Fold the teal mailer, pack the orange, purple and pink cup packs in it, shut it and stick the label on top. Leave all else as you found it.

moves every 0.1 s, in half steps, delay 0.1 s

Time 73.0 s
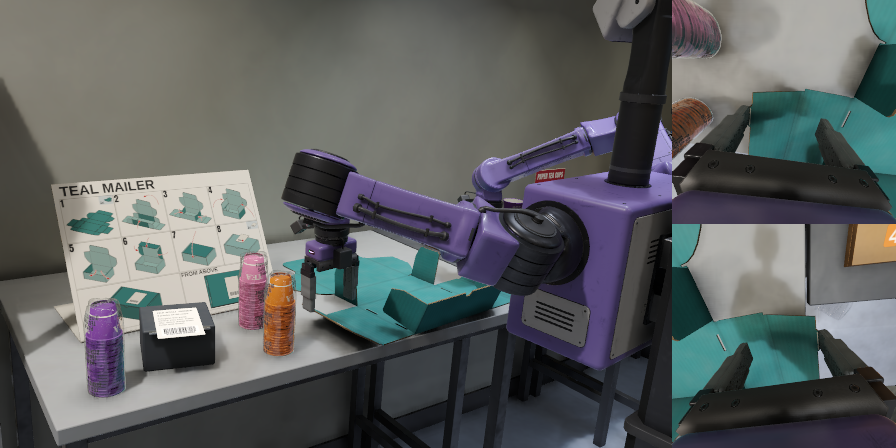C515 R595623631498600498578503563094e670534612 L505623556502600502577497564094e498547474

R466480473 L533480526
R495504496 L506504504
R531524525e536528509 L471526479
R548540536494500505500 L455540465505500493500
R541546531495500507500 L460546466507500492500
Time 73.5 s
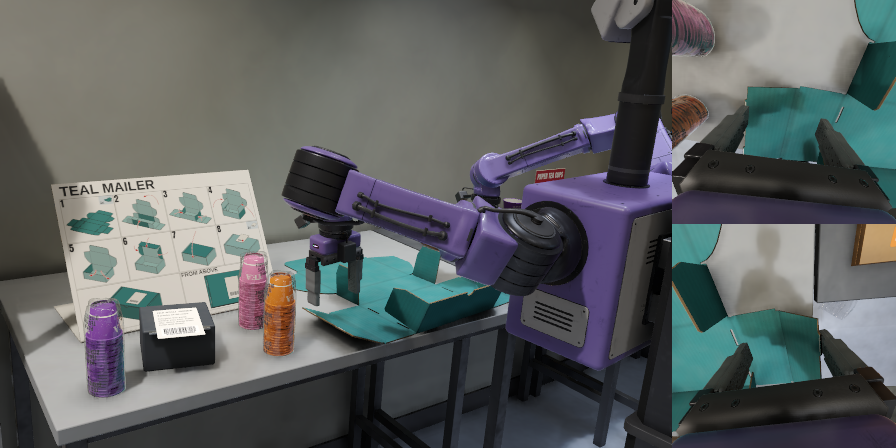C515 R595622630496600497577505563094e670533612 L505622557504600503577495563094e498546475

R523554518495500507500 L477554481507500492500
R508558507495500507500 L491558491505500493500
R501542502 L498542501504500495500
L501520502
hold
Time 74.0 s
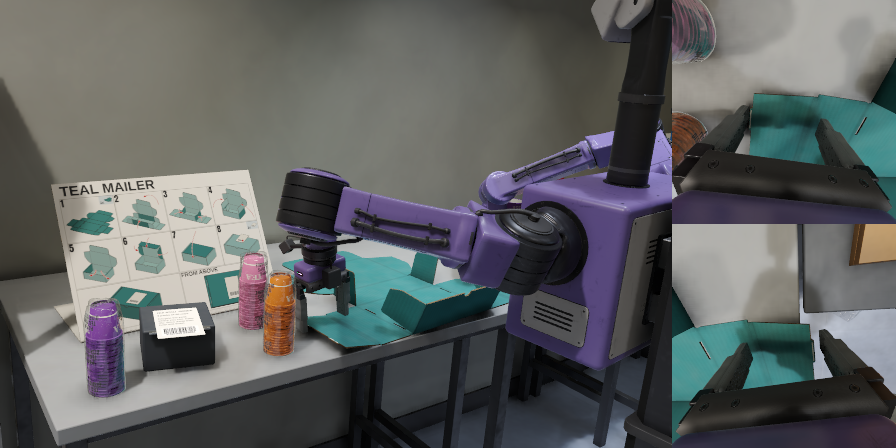C515 R598633633491599492577512563094e675541614 L501633554509599507577488563094e496552470

R501500497
hold
R497500499
R489494492499500503500 L505500506501500497500
R481486485497500504500 L511496512503500496500
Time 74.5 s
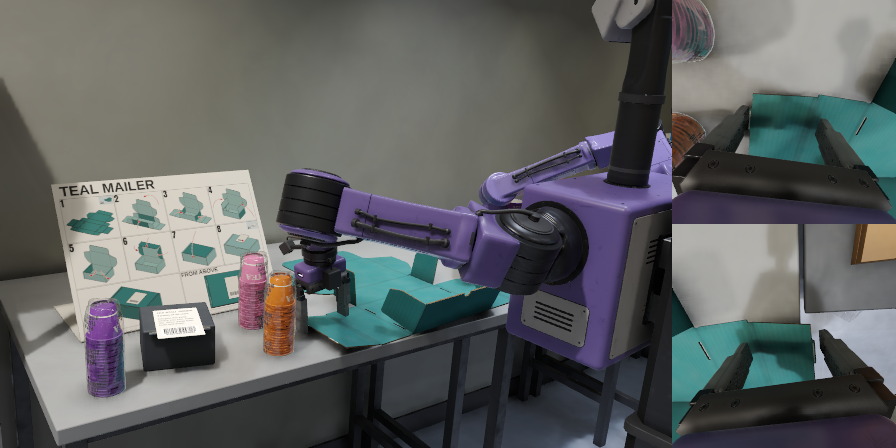C515 R598633633491599492577512563094e675541615 L502633554509599508577488563094e496552470

R477474482496500505500 L515476517503502496500
R478462484496500505500 L517456516503500496500
R473454478496500506500 L527442522504502495500
R469454475496500506500 L534444527504500494500
R466456473 L541454533
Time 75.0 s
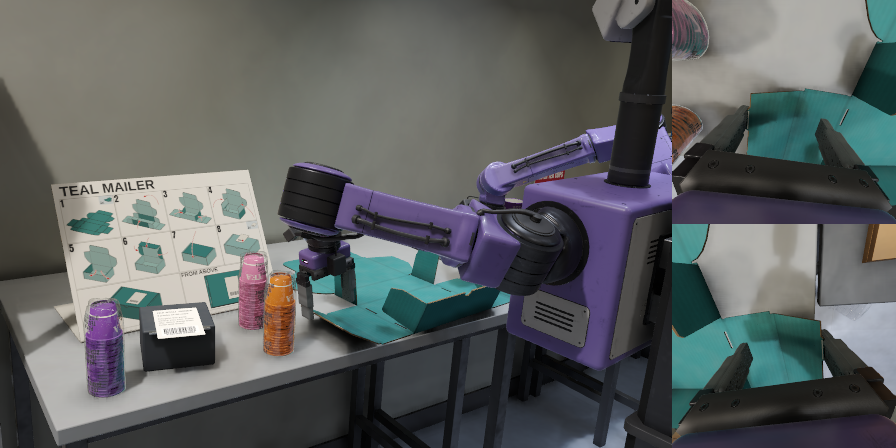C515 R594625629488599491577515562094e674538614 L505625557512599510577485562094e496550471

R463464472496500502476 L541466533503500496476
R469478475498500501500 L533482526502500499500
R481496485499500498460 L522496516500502500460
R499518498499500498466 L501516502498500501466
R512532510500500500460 L487530491500500500460
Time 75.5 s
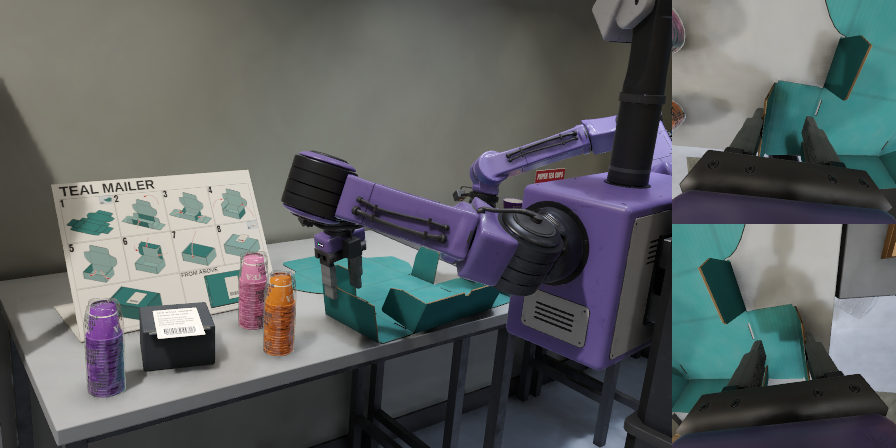C515 R588620625488599490577516562040e671534612 L511620562512599510577484562040e497547475

R519536515500500500464 L478536484500500500463
R519528515e515522508 L480530483
R507522505e512516505 L493522495
R501512502e511512503 L499512498
R493488495 L507488505500500500500
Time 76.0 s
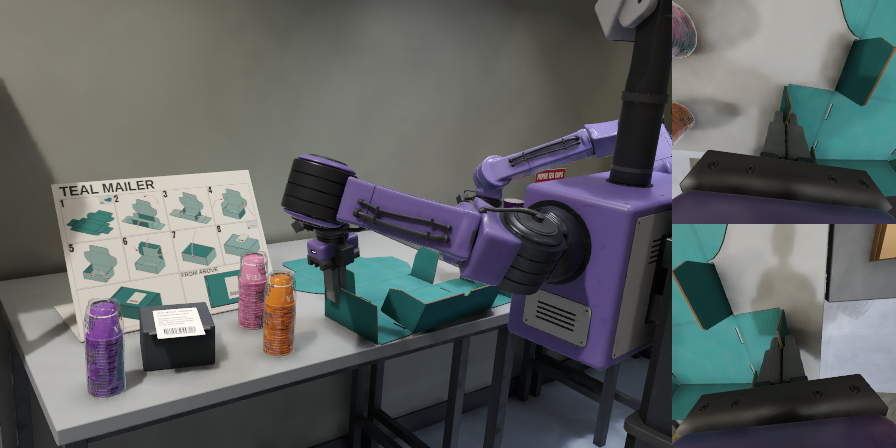C515 R592623628488599491577515562007e672536613 L508623560511599510577485562007e497548474

R485464488501500497500 L515462512496500502500
R473440478503498496500 L526440520496500505500
R463430467504498495500 L540430529496500505500
R449436457503498496500 L553436538497500504500
R438450449501500497500 L565448548498500501500
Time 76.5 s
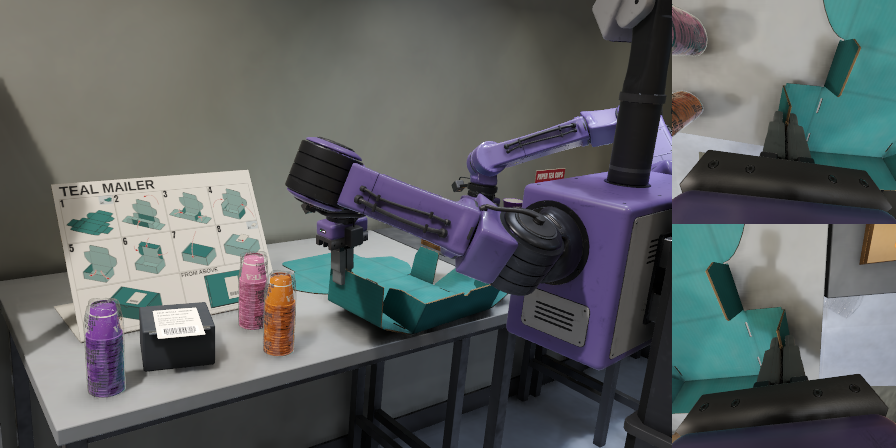C515 R588612625495600496578506563007e669530611 L511612562504600504577494563007e499543477

R428468443498500501500 L570468554499500498500
R425484442498500501500 L574484557500500500500
R428500443498498501500 L571502556500500500500
R435514448498498501500 L565514552501500497500
R450524460 L549526538503500496500
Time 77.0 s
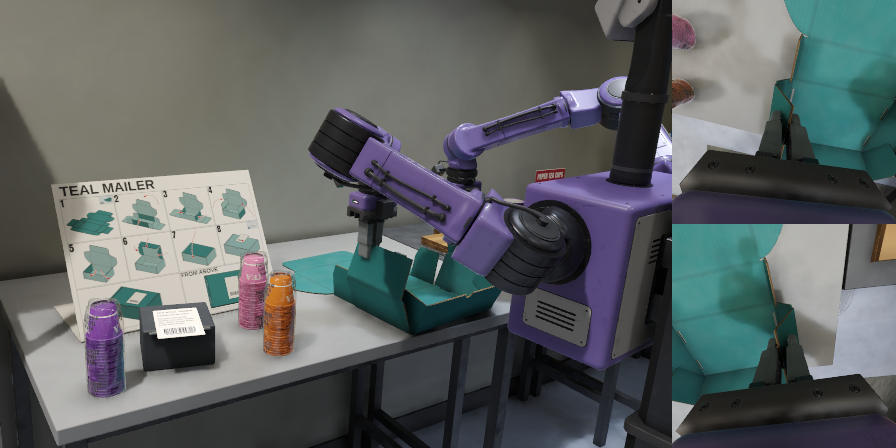C515 R575603614502600502578497563015e653521605 L524603573497600498577503563014e506534492

R473530478493500508497 L526530520505500493497
R507530505489500510500 L492532493508500489500
R539526532487500514532e574530534 L459526469510500484532
R561510550483500520500 L437512451515500481500
R570494558485500519500 L429492444515500481500
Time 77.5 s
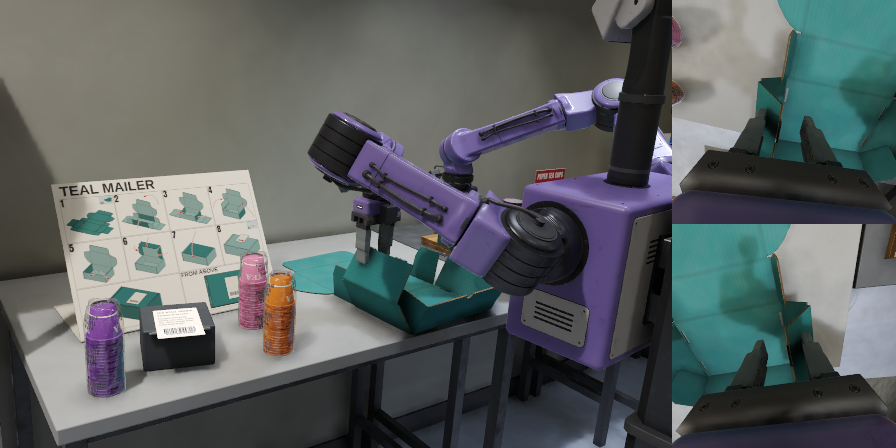C515 R575606614500600500578501563050e651522605 L524606573501600500578499563050e506536494

R557472550489500514500 L448470450512500487500
R529456544493500504504 L475454468505496493500
R486464552485498488500 L512456494498472496500
R450484561473496473500 L543470514493444499500
R428520548462496465500 L568492532488420499500
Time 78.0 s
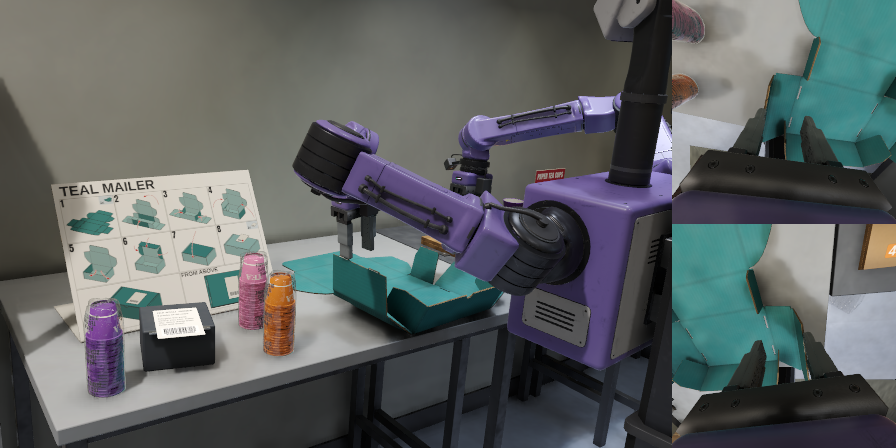C515 R582599626497599489578510562054e665526609 L518599565508599507571490570050e501537478

R419546526459496465500 L584510542488404499505
R422562502463496467500 L595524546489392501500
R433562487470496473500 L600532546492384502505
R452548482479496481500 L587556539492378502500
R476528488 L566582529493378504505
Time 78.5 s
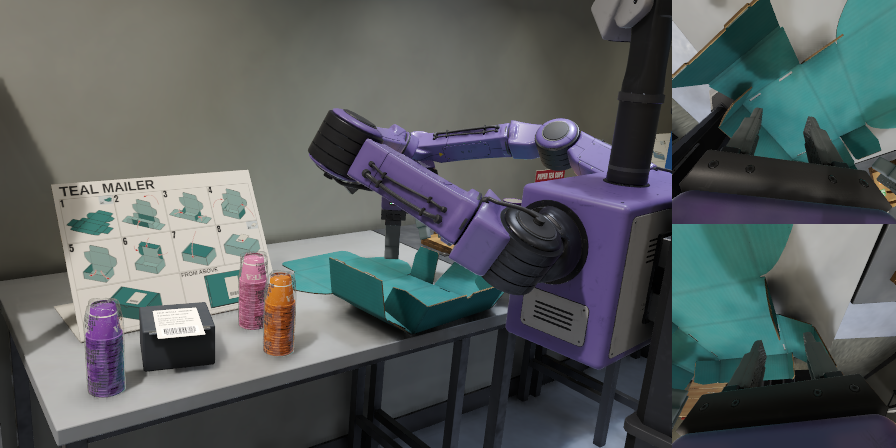C515 R566609630522590462578507562054e626545607 L537602575503600503499497600059e506534494

L548608520495394503500
L537618515497420504500
L531612513498452501500
L525596510500478500500
L517572507
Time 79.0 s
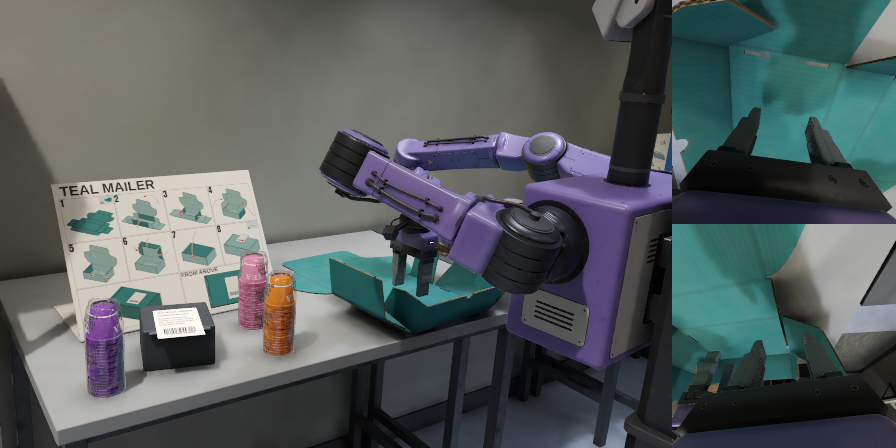C515 R564612629524588460577507563054e619552604 L548626580500600499438501578064e510544508

L508550503502500499503
L502534499
R499500498 L499528498
L499522498
hold
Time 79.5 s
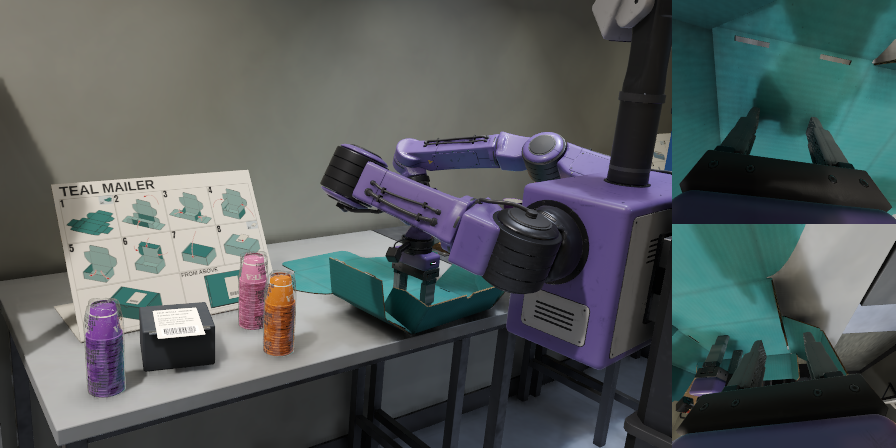C515 R564612629524588460577507563054e619552604 L549635580500600500437500578067e511550512

hold
R499502503499500498500
hold
hold
R498506501
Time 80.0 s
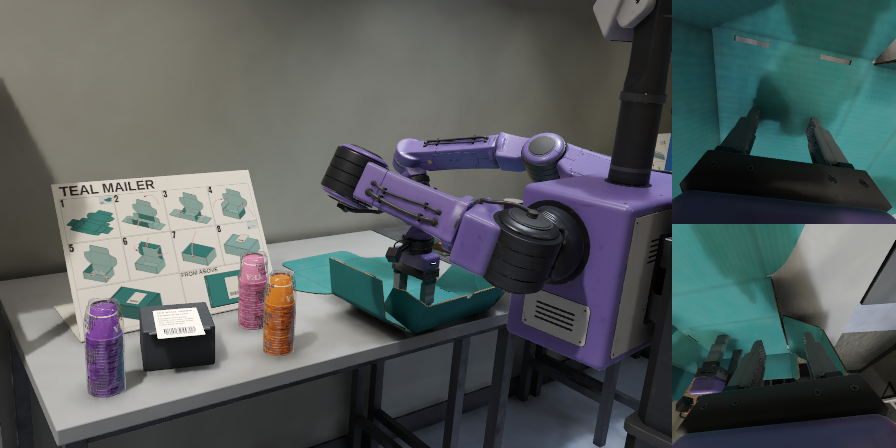C515 R564611629525588460578507563054e618553603 L549635580500600500437500578067e511550512

R495532503501500497500 L500516500
R493562504503500496500
R492578502
R494574501502500499460
R493550499500500500460
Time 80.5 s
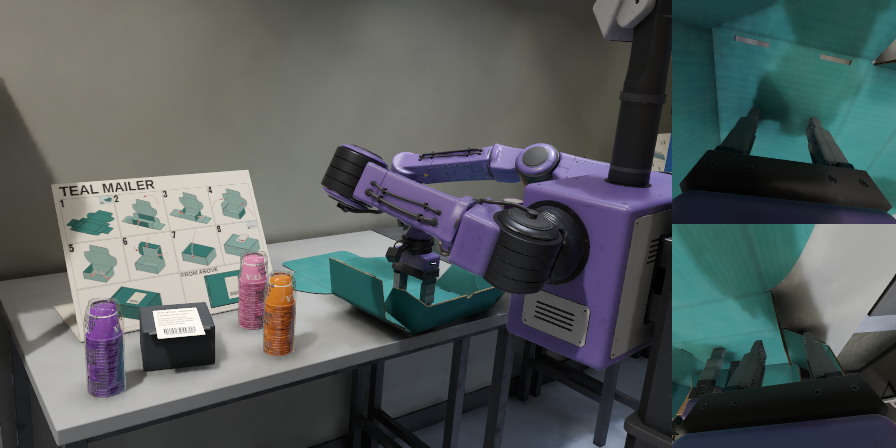C515 R563622629526588461578505563054e616558602 L549635580500600500437500578067e511550512

R492524497500500500460
R493506499500500500485 L500516500500500500500
R496504500
R498502501507500505500
R501498497517500511500
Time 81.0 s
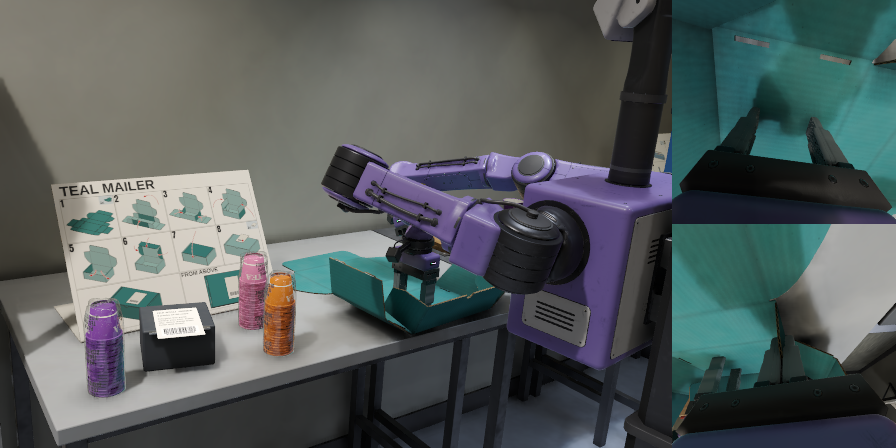C515 R562626628526588461578505563007e613563601 L549635580500600500437500578067e511550512

R505494493530500519500
R510490488539500523500e588382527
R514490484544500529500e592384513
R517488480549500534500e591388498
R519490477553500538500e582392480
